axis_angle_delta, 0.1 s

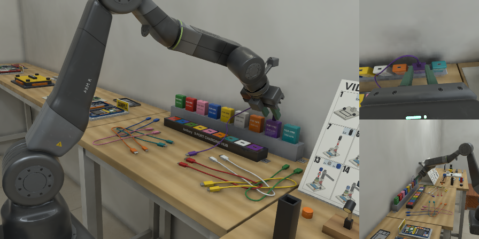R 714 -184 128, 71 0 -71, 1 -100 0, 30. Base. Camera -130 -672 385, 65 70 -29, 74 -67 4

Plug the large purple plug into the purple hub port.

position: -2.3 -0.1 2.3; rotation: -0.72 -0.65 -0.24 0.1
base: 0.0 0.0 0.0
